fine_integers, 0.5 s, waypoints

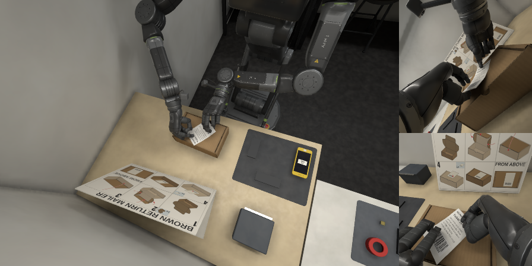R 569 -65 878, -7 59 -81, 100 0 -8, 0, tips 21 44 80, 18 46 124, 6 44 74, -10 40 66, -22 38 60. L 504 -4 886, 60 26 -75, -79 11 -60, 17, tips 12 -31 123, 23 -63 125, 6 -63 125, -10 -41 66, -21 -40 59. Base. Camera 764 217 1637, -27 -31 -91, -50 86 -14
56932,-6500,87849,-18556,-18133,-5204,0,2059,4412,8021,1760,4636,12353,597,4391,7416,-972,3977,6612,-2214,3850,5992,50396,-414,88646,-17128,17525,-3295,1741,1172,-3077,12337,2343,-6307,12510,602,-6328,12509,-1018,-4061,6585,-2138,-3978,5875,0,0,0

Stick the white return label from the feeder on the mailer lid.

51533,-7462,87412,-18590,-18139,-5093,0,2054,4412,8017,1873,4199,12118,598,4391,7407,-974,3977,6602,-2212,3850,5983,50358,-414,88015,-17134,17544,-3247,1897,1764,-2860,12500,2271,-6384,12513,599,-6337,12507,-1020,-4064,6598,-2138,-3878,5975,9,4,3
